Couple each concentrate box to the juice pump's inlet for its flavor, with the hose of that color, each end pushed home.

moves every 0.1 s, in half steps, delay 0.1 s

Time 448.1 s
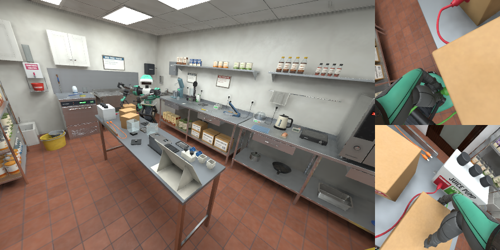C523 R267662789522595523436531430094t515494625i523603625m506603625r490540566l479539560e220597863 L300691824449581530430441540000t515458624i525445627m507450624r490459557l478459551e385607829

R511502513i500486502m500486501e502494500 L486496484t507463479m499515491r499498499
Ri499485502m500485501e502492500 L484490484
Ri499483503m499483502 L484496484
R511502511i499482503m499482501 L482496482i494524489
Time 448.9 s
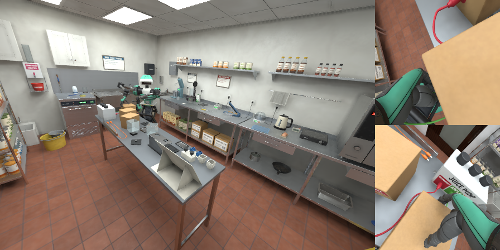C523 R267662789521595522435531430095t515494625i524604624m507605624r490540566l479539560e220596864 L298691823449581531430441540000t513456624i524445627m506450624r490457556l478458551e383607829

Ri498477504m498477501
R511502509i498476504m498476501
R506502503i498476503m498476500 L495496489
R496502496i498476503m499476500 L500498496
R491502489 L508500503
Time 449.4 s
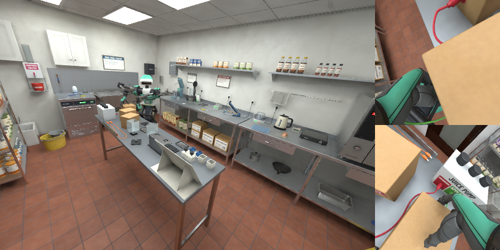C523 R266662788521595522435531430092t515494625i524601625m506601625r490540566l479539560e220597864 L299691823449581530430441540000t513456624i524445627m506450624r490457556l478458551e383607829

R487500487i498482501m499482499 L511500507
R493496493i499488500m499488499 L511500507
R500490500i499494500m500495499 Lt507464479
R504486504i500501500m500501500 Lt505474486i496517492m499510493r500501502l500501501
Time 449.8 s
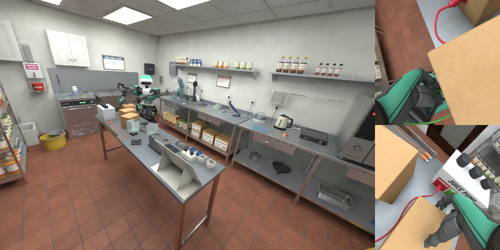C523 R263662785522594524436533431075t515494625i523584627m505584626r490540566l479539560e220598863 L299691824448580529431440540000t513456624i524445627m506450624r490457556l478458551e385607829

R504484504i500504500m500504500 Lt503497497i499501497m500495499r500502506l501501503
R504484502i500506500m500506500 Lt502515501i499489499m501484501l500501505
R504484500i500507499m501507500 Lt500519501i499486499m501483501r500502507l501501504
R502484500i501509499m501510500 Lt499519501i499487500m500486502
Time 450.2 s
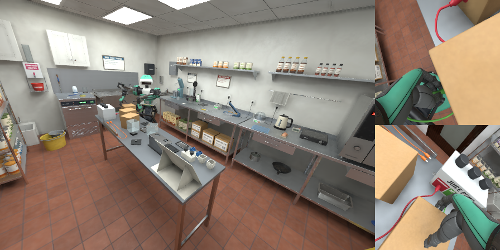C523 R263660786522594524436533431079t515494625i523588627m505588626r490540566l479539560e221597863 L299692824448580529430440540001t516460623i524443625m507444624r490459561l478460554e385607829

R500484500i501508499m501509500 L502498498t499509500i499495500m499495501l500500502
R498484500i501506499 L507488495t500502500r500500502l500500502
R498482500 L515474492i500501500
R500482500 L520464502494508497500t500498500m500501500l500500502
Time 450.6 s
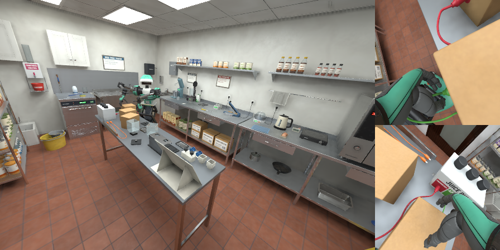C523 R264657786522594524436533431090t515494625i523598626m506598626r490540566l479539560e221596863 L301691824448580529430440540030t515476624i523431625m506431626r490460565l478460557e386606829

R502482500 L520464516487518493500t500499500
R502484502 L517464526483526490500l501500501
R500486502 L515464532481530490500
R498488500 L515466534481530492500l501501501
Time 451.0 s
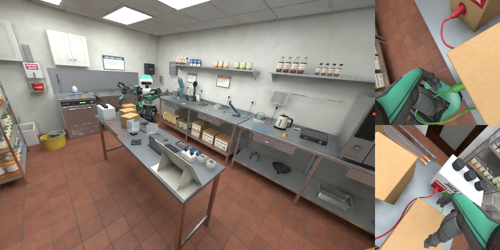C523 R264653786522595524436533431090t515494625i524599626m507599626r490540566l479539560e221595863 L305684826455584528433447552028t515474624i524432625m506432626r490460566l478460559e389601831

R500490500 L513470532481526494500t500502500i500499500m500498500e503462514
R502492500 L512476523484520496500e501466514
R502492500 L508484517490514497500
L503492508496508498500i500499500
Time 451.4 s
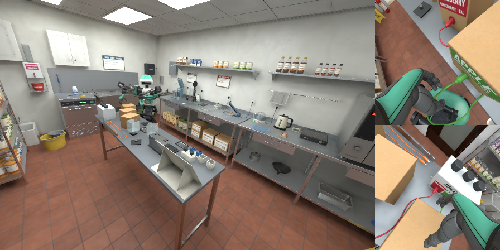C523 R264651786522595524436533431090t515494625i524599626m507599626r490540566l479539560e221594864 L308678832464590524442458570030t515476624i524431625m506431626r490460566l479461560e389593834

hold
L500500502
hold
R498498502t500501500i500498500m500498500 L500498502
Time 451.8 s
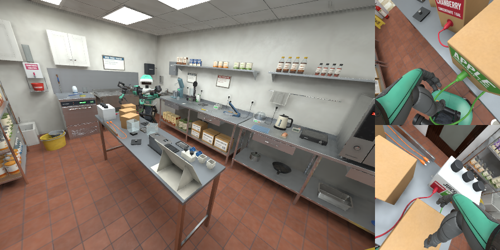C523 R264651785522594524436533431090t515494625i524599626m507599626r490540566l479539560e221594864 L308677833465591524444460572031t515476624i524430625m506430626r490460566l479461560e389592834

R491490509498502500500t500507500i500493500m500493500 L500486500
R480480518496504502500t500511500i500489500m500489500 L500468500
R465466530492506501500t500510500i500489500m500488500 L500442500
R451452541490508501500t500509500i500489500m500488500 L500422500
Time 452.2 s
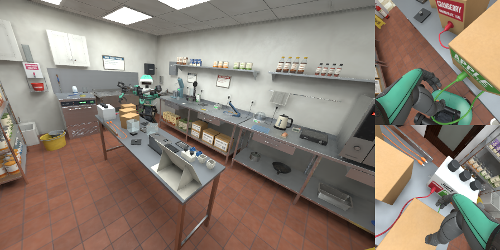C523 R261648788522595522434531431073t515502625i524590626m507590626r490540566l479539560e219594866 L309673833465591524444459572031t515476624i524430625m506430626r490460566l479461560e390591835

R442442550488510501500t500510500i500489500m500488500 L500406500
R438438556488512501500t500509500i500489500m500488500 L500398500e519462526
R436436556488512501500t500509500i500488500m500489500 L500396500
R436436556488512501500t500509500i500494500m500494500 L500396500500500500500
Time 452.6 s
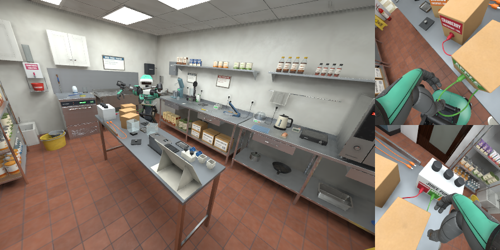C523 R249637797523597511429525434047t515513625i524576626m506575626r490540566l479539560e210593879 L309653833465591524444460572031t515476624i524430625m506430626r490460566l479461560e394585839

R440442552490512503500t500505500i500498500m500499500e469506565 L500404498
R447448547490512503500t501508499i500494499m500494499r500500499l500500499 L500412498
R460460534494508501500t500501500i500498500m500499500r500499500l500501500 L500434500
R473474523496504502500t500505499i500497499m500498499r500499500l500501500 L500456500
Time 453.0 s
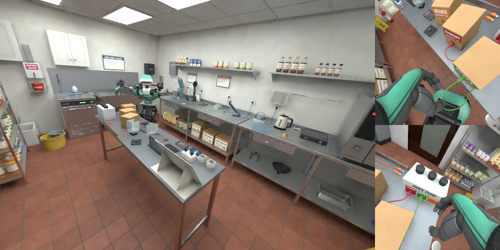C523 R237625807523597501424518438032t515522625i524569625m506569625r490540566l479539559e202595892 L309634833465591524444460572031t515476624i524430625m506430626r490460566l479461560e396579844

R487486511t500501500i500502500m500502500r500500501l500500501 L500478500
Rr500501500
hold
hold
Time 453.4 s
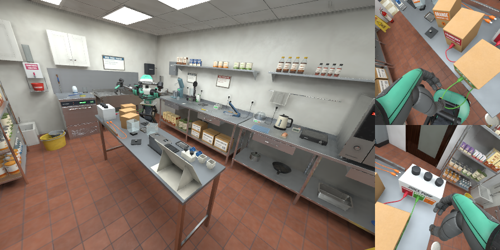C523 R235622809522598500423517439031t515524624i524570625m506570625r490540566l479539560e201596896 L309630833465591524444460572031t515476624i524430625m506430626r490460566l479461560e396578845

hold
R500500502500502500500 L500500500
hold
L498500496500502502500
L497498494498506504500
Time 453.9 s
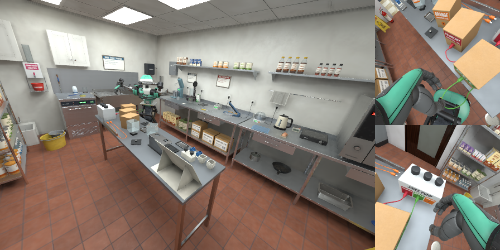C523 R235623809522598499422517439031t515524624i524570625m506570625r490540566l479539560e201596896 L309630833465591524444460572031t515476624i524430625m506430626r490460566l479461560e396578845

L493496487495510506500e504500502
L490496483495512508500e506502501
L484494476493516509500e506504499
L481494470491522511500
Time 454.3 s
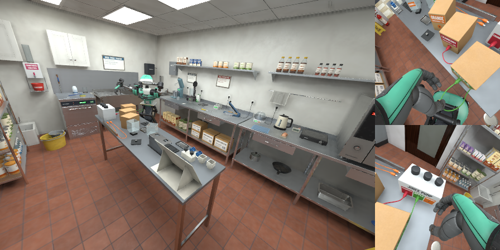C523 R235623809522598499422517439031t515524624i524570625m506570625r490540566l479539560e201596896 L307630831463590524450459577031t515476624i524430625m506430626r490460566l479461560e397579845

L480492462489526513500
L480488456485528512500
L481484450480532514500
L480484446476536514500
